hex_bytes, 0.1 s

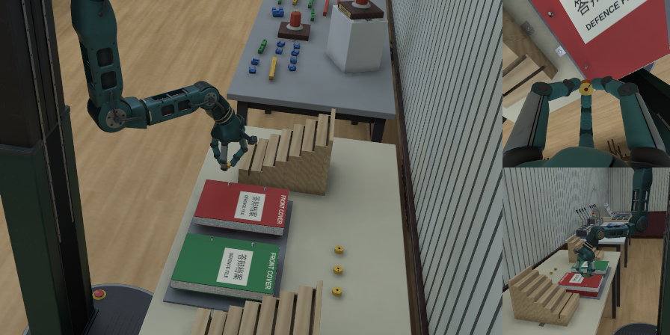R -13 1027 1496, -1 100 0, -94 -1 -34, 19, tips 0 -18 151, 15 9 152, -14 8 151. Base. Camera 1900, 3 57 82, 100 -6 0

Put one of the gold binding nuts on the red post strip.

7FE7FD82F800800800F9C800800800800800800800800800800800800
